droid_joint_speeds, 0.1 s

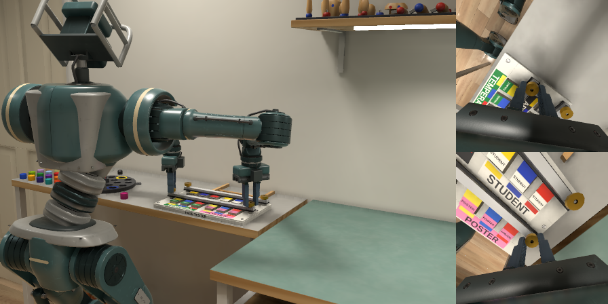R joints 87 84 -102 118 -98 77 166, 351 -384 53, 0 0 -100, 76 -65 0, 24. L joints 86 3 -99 90 86 -81 -164, 391 -70 53, 0 0 -100, 95 31 0, 24. Torso joints 363. Base. Camera -1063 -906 514, 90 38 -19, 39 -92 1

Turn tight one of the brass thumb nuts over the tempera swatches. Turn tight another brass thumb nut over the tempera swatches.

[-0.01, -0.01, 0.01, 0.00, -0.01, 0.01, -0.32, 1.00, -0.01, 0.01, 0.01, 0.01, -0.02, 0.00, 0.33, 1.00, 0.000, 0.000, 0.000, 0.00]
